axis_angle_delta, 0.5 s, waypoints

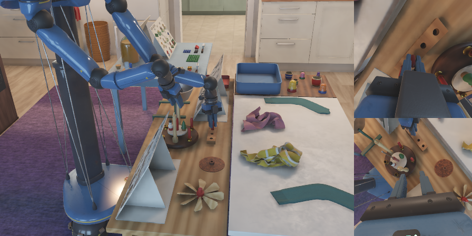R 614 91 269, -4 43 -90, 100 7 0, 35. L 624 342 52, 14 -6 -99, -43 -90 0, 13. Base. Camera 1662 -981 999, -62 63 -47, 73 69 -4

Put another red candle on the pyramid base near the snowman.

right position: 0.0 0.0 0.0; rotation: -0.70 0.06 -0.71 0.1
left position: -0.5 -3.2 6.6; rotation: 0.03 -0.16 0.99 0.6; gripper: 0.8
base: 0.0 0.0 0.0
